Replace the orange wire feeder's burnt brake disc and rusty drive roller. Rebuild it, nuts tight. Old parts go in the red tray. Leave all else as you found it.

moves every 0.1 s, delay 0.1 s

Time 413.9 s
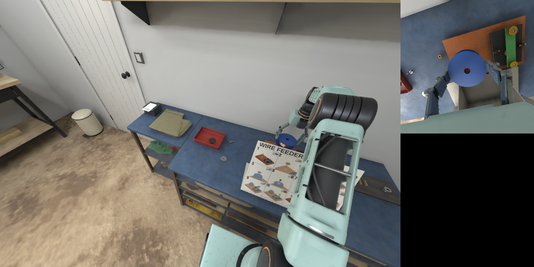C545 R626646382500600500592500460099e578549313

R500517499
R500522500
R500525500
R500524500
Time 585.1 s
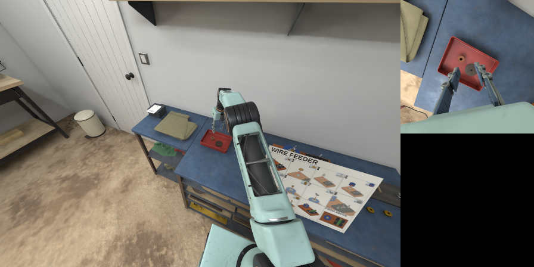C545 R531661417498600508596500528044e529565329

R548492480499511500500
R548493480499511500500e515479492
R548493480499511500500e514482492
R546493479499511500500
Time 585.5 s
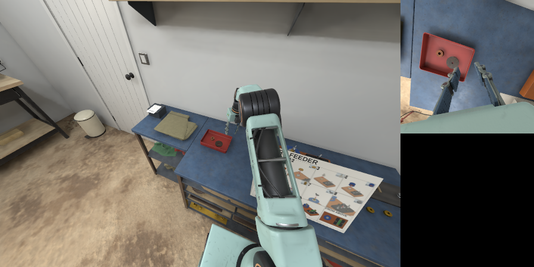C545 R554657407499600508600500509044e538550324

R548493479499511500500
R548493480499510500500
R548493480500510499500
R548493479500511499500
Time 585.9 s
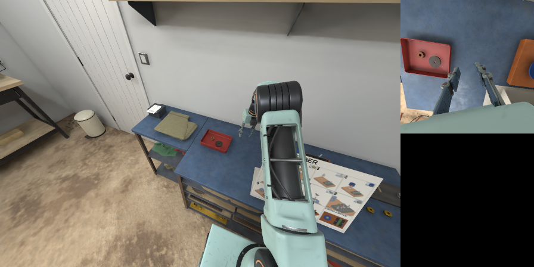C545 R573654399500600507600501495044e544546321

R547492479499511500500
R547493480499511500500
R548493480499511500500
R548493479500511500500e517499495
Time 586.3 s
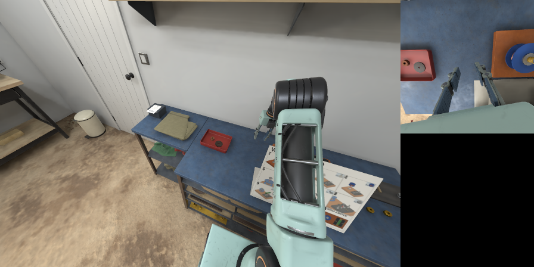C545 R594651390501600507598500478044e553542317

R548493480500511499500e517500496
R547493479500511499500e520500495
R548493479500511500500e521501495
R549493479500511500500
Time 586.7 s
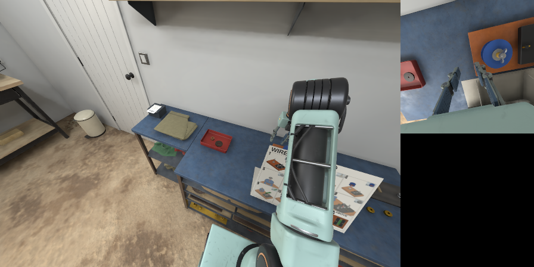C545 R614647381502600506593500462044e561541315

R548493480500510499500
R548494480500511499500
R547493480500511500500
R547493480500511500500
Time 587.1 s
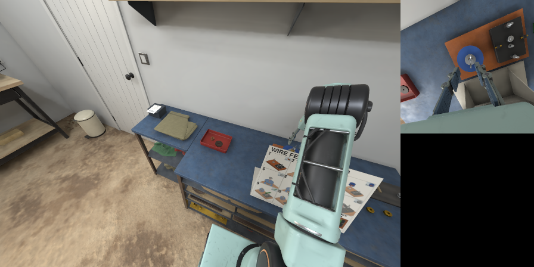C545 R636644372504600506585500447044e572543312

R547493479500511500500
R547493479500511499500
R547494480500510499500
R548493480501510499500
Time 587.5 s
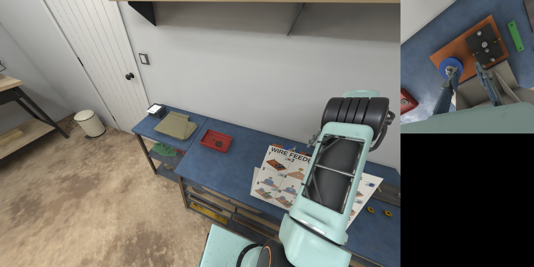C545 R659641362505600505574500433044e587550308

R547495480501511499500
R543502481501510499500
R536511484501508500500
R523523490500505500500
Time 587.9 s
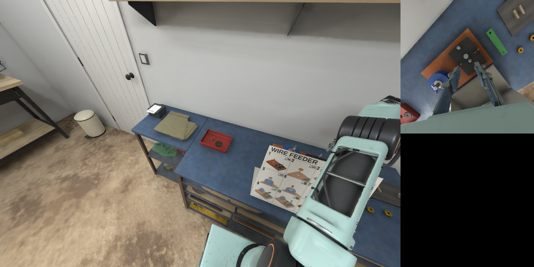C545 R678642354506600505563500422044e600562303

R510532497500502499500
R502536501
R500534501
R500529500
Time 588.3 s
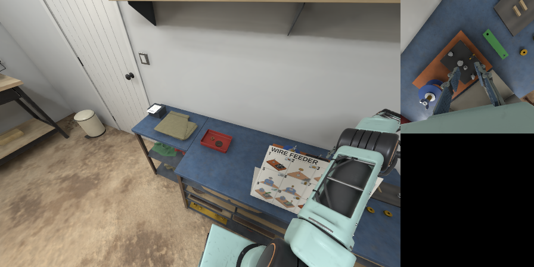C545 R680655353506600505562500421044e603568303

R501522500
R500515500
R500509500
hold
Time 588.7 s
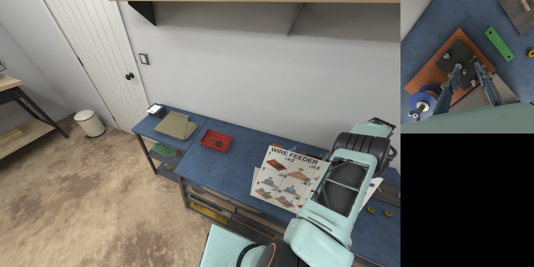C545 R681664353507600505562500421044e604572304

hold
hold
hold
B500497500
B500493500
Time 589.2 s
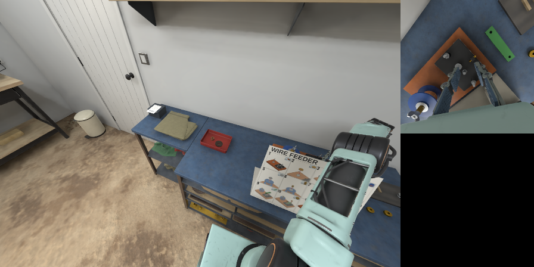C545 R681664353507600505562500421044e604572304

B500489500
B499486500
B499483500
B499480499
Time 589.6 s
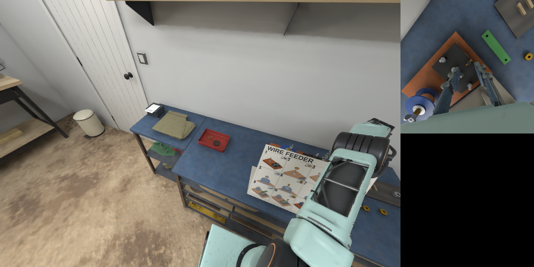C545 R681664353507600505562500421044e603572305

B499476499
B499474500
B499471500
B499469499
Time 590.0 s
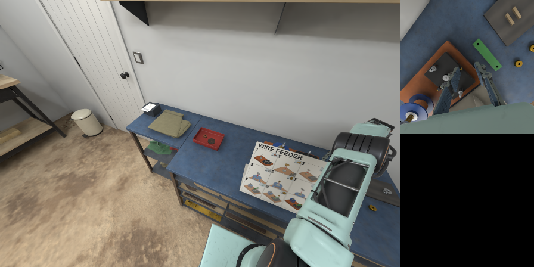C545 R681664353507600505562500421044e604572304

B499467499
B499466500
B499464500
B499462499
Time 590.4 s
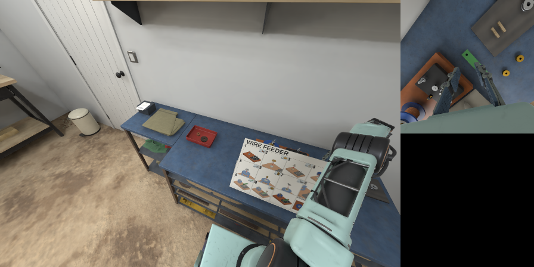C545 R681664353507600505562500421044e602572305

B499462499
B499462499
B498462500
B498462500
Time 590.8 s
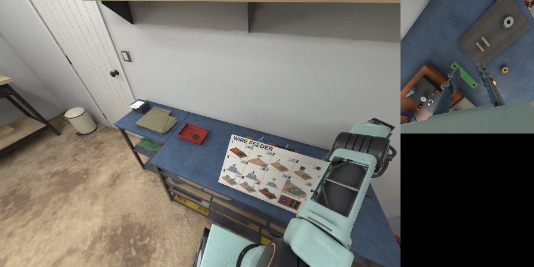C545 R681664353507600505562500421044e602572305

B499463499
B499463499
B499464499
R500500500 B499466500
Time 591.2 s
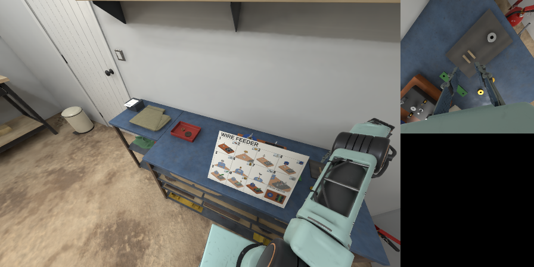C545 R680664353507600505562500421044e602572305

B499469500
B499470500
B499473499
B499476499
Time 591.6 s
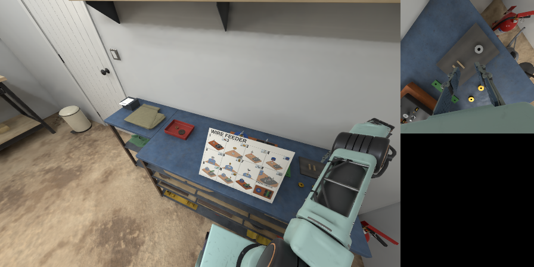C545 R680664353507600505562500421044e603572304

B499479500
R500500500 B499482500
B499485500
B500488500
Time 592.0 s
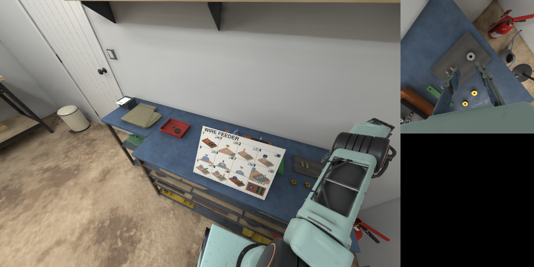C545 R681664353507600505562500421044e604572304

B500492500
B500496499
hold
hold
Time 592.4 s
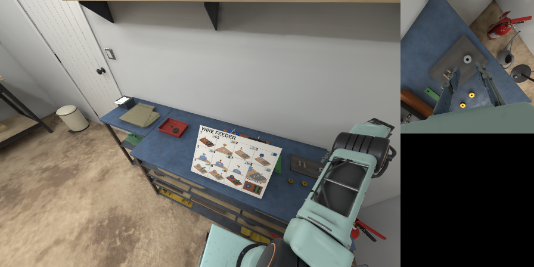C545 R680664353507600505562500421044e603573304

hold
hold
R500495500
R500492500
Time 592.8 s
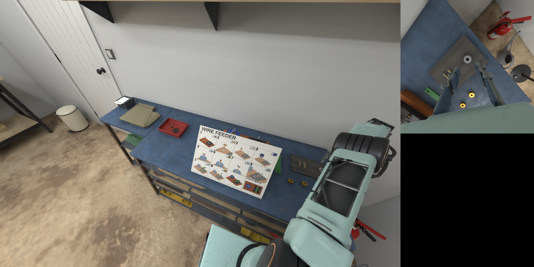C545 R681663353507600505562500421044e603572304

R502499503
R504511505500499500500
R503522504
R501525502
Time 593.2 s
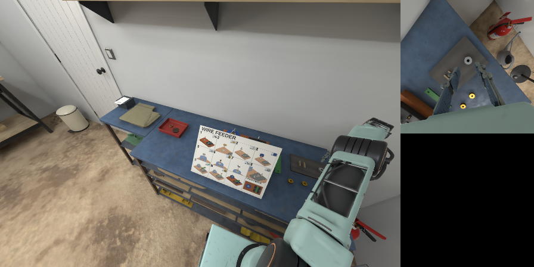C545 R681667354507600505562500422044e605577304

R501521501
R501516500
R500510500
R500506500
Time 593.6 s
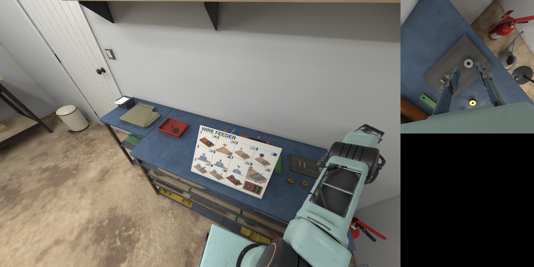C545 R682674354507600505562500422044e606582304

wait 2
R500500500
hold
R501501500
R504504500
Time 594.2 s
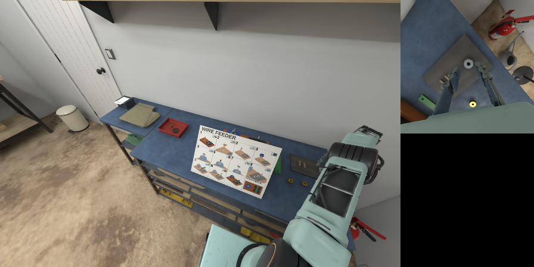C545 R682675354507600505562500422044e606583304

R506509499501500499500
R505516499
R502519500
R501516500
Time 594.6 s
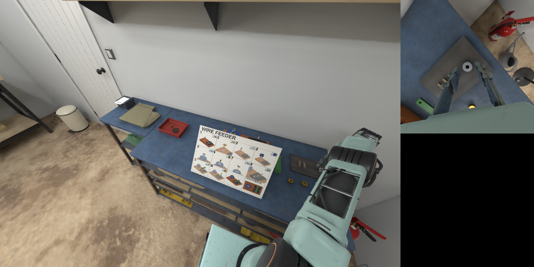C545 R684679354508600506562500422044e608587303

R501510500
R500504500
hold
hold
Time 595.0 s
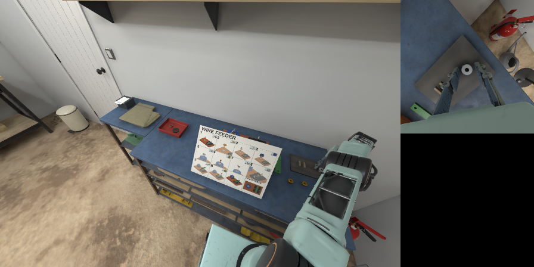C545 R684684354508600506562500422044e608591302

hold
R500500500500500500460
R500500500500500500460
R500500500500500500460
R500500500500500500467
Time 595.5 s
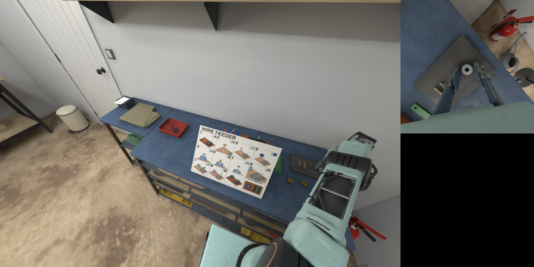C545 R684684354508600506562500422033e608591302

hold
hold
hold
hold
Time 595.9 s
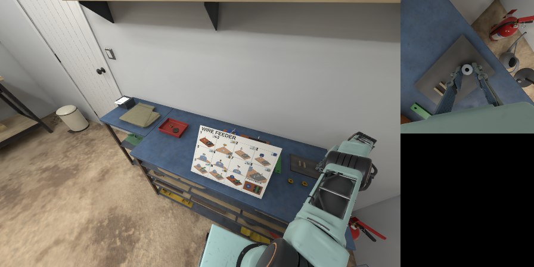C545 R684684354508600506562500422029e608591302

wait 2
R500492500
R498484501
R488474505500498500500
R476471509500496500500
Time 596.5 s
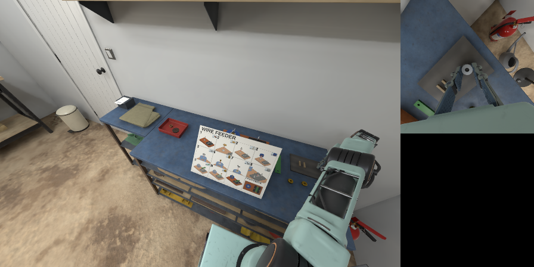C545 R682678355508600506563500423029e606583304

R463474515499494500500
R454484517499493500500
R450489519499493501500
R450489519499493501500e467472513
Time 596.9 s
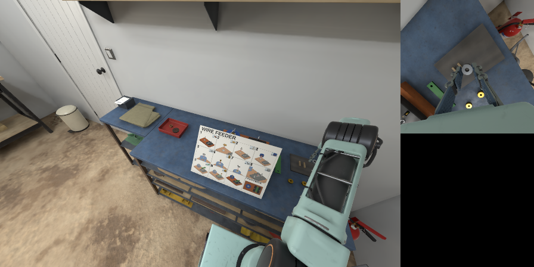C545 R663669362507599507571500429029e593563311

R450489519499492501500e467475512
R450489519500492500500
R451490519500493500500
R450490519500492501500
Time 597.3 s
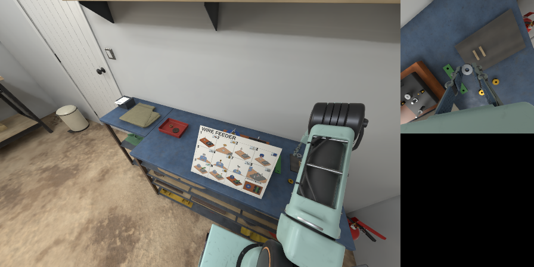C545 R641665370507599508578500438029e578552315

R450489519499492501500
R450489519499493501500
R449490520500493500500
R451490519500492500500
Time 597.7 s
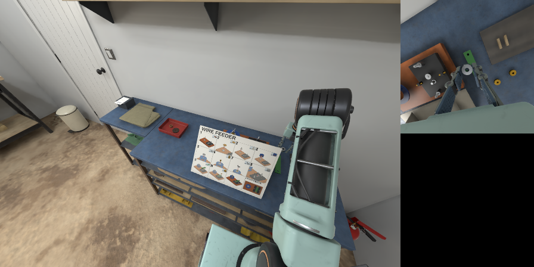C545 R622661378506600508584500446029e569547316

R451490518500492501500
R450490519500492501500e472493502
R454498518500493500500
R462508515500494500500
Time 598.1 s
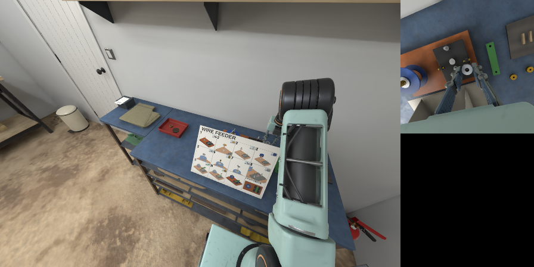C545 R598657387505599509591500458029e554542317

R476517509
R491520504
R498516501
R500510500
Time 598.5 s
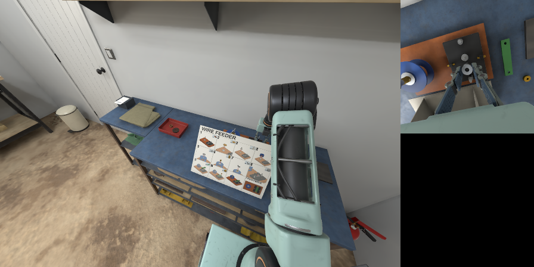C545 R591664389504600509592500460029e552546320

R500504500
hold
hold
hold
R500502500500499500500
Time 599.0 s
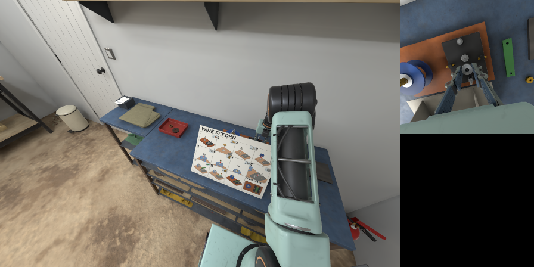C545 R591665389504599509592500460029e552546320

R500504500
R500505500
R500504500
R501503500
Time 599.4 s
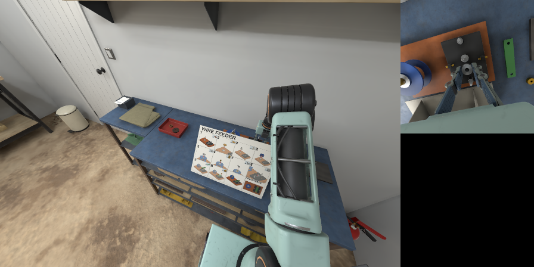C545 R591667389504600509592500461029e553547321

R501503500
R500503500
R500503500
hold
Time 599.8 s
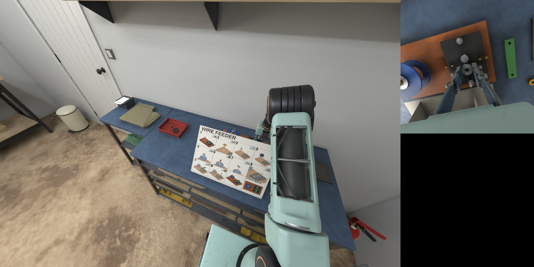C545 R591669389504599509592500461029e553548321

R500500500
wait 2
R500503500
R500506500
R500506500
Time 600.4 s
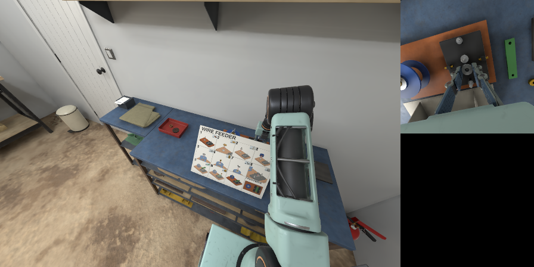C545 R591670389504599509592500461029e553548321

R500505500
hold
hold
R500501500500500500515
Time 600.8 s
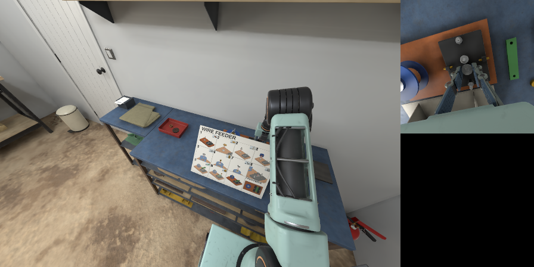C545 R591671389504599509592500461029e553549322

hold
hold
hold
R500498500
